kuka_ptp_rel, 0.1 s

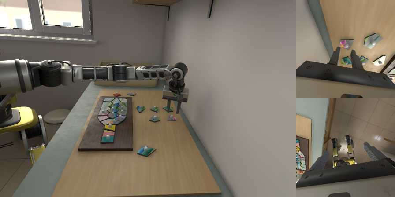R joints 155 29 -110 93 -35 103 -120, 320 -118 331, 0 0 -100, 0 -100 0, 110. L joints 69 79 -51 57 -116 107 -75, 338 680 58, -16 16 -97, -74 -68 0, 33. Torso joints 223. Base. Camera 848 118 431, -72 57 -39, 60 80 7

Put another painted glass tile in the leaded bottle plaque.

R: PTP_REL {A1 -0.01, A2 -0.06, A3 0.00, A4 -0.05, A5 0.01, A6 0.01, A7 0.00}
L: PTP_REL {A1 -1.29, A2 0.21, A3 -0.22, A4 0.18, A5 0.89, A6 -1.20, A7 0.45}
